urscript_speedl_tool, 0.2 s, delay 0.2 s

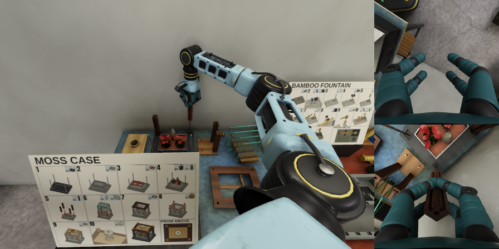R 16 400 563, 0 100 2, -75 -1 67, 0, tips 19 -3 130, 19 5 130, -19 5 130, -19 -6 130. L -550 404 -23, 0 100 1, -84 0 -55, 36, tips 19 26 131, 19 -26 131, -19 -26 131, -19 26 131. Base. Head -39 44. Camera 656, 0 70 72, 100 0 0

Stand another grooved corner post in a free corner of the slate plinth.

speedl(in_tool([0.001, -0.003, 0.179, 0.00, 0.00, 0.00]), a=5) # right
rq_move(255) # right
set_thumb([0.000, 0.000, 0.000]) # right
set_index([0.000, 0.000, 0.000]) # right
set_middle([0.000, 0.000, 0.000]) # right
set_ring([0.000, 0.000, -0.005]) # right
speedl(in_tool([0.000, 0.000, 0.000, 0.00, 0.00, 0.00]), a=5) # left
rq_move(174) # left
set_thumb([0.000, 0.000, 0.000]) # left
set_index([0.000, 0.000, 0.000]) # left
set_middle([0.000, 0.000, 0.000]) # left
set_ring([0.000, 0.000, 0.000]) # left
set_base([0.000, 0.000, 0.00])
set_head([0.00, 0.00])
